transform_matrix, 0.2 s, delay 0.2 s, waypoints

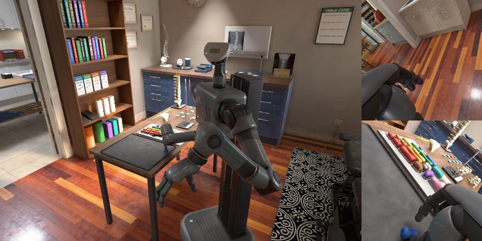R 261 -326 46, 0 -7 -100, -37 -93 6, 12, tips 17 26 123, 25 67 125, 6 44 75, -13 40 67. L 421 455 328, 0 0 -100, -100 0 0, 96, tips 17 13 122, 29 -106 123, 6 -107 125, -18 -107 121. Base. Camera 586 1006 833, -28 -87 -39, -95 31 -1
right matrix: 0.929 -0.370 0.001 0.261 -0.369 -0.927 -0.066 -0.326 0.025 0.061 -0.998 0.046; gripper: 0.012; thumb: 0.017 0.026 0.123; index: 0.025 0.067 0.125; middle: 0.006 0.044 0.075; ring: -0.013 0.040 0.067
left matrix: 0.003 -1.000 0.001 0.421 -1.000 -0.003 0.000 0.455 0.000 -0.001 -1.000 0.328; gripper: 0.096; thumb: 0.017 0.013 0.122; index: 0.029 -0.106 0.123; middle: 0.006 -0.107 0.125; ring: -0.018 -0.107 0.121
base: 0.000 0.000 0.000

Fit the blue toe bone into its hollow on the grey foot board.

right matrix: 0.928 -0.372 0.000 0.259 -0.371 -0.926 -0.067 -0.330 0.025 0.062 -0.998 0.024; gripper: 0.004; thumb: 0.017 0.032 0.123; index: 0.025 0.060 0.125; middle: 0.006 0.044 0.074; ring: -0.013 0.040 0.065
left matrix: 0.000 -1.000 0.000 0.421 -1.000 0.000 0.000 0.455 0.000 0.000 -1.000 0.329
